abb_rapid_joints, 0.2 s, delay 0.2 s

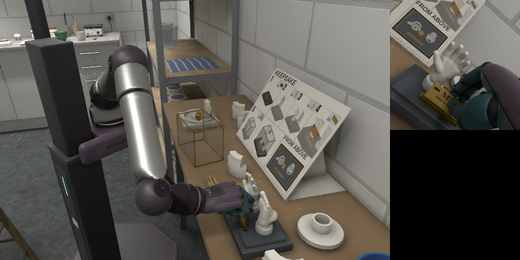R joints 104 62 -14 63 81 81 -122, 35 -624 61, 43 -19 -88, 81 -34 47, 0, tips 18 51 119, 21 63 126, 3 61 124, -10 40 66, -21 39 59. Torso joints 649. Base. Camera -407 -959 562, 61 65 -45, 72 -69 -3
MoveAbsJ [103.7,61.7,-13.6,62.5,80.5,80.9,-122.4], vmax, fine, tool0;
g_MoveTo 0.0;
Set_thumb [18.0,50.9,118.7];
Set_index [21.2,62.7,125.7];
Set_middle [3.4,60.8,124.4];
Set_ring [-9.6,40.2,65.8];
Set_little [-21.3,39.3,59.4];
Set_torso [649.3];
Set_base [0.0,0.0,0.0];

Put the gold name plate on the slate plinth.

MoveAbsJ [103.9,62.7,-13.4,62.5,80.7,80.6,-123.3], vmax, fine, tool0;
g_MoveTo 0.3;
Set_thumb [19.0,64.3,111.1];
Set_index [20.8,54.4,123.2];
Set_middle [3.8,55.2,122.1];
Set_ring [-9.6,40.3,65.9];
Set_little [-20.6,38.8,59.5];
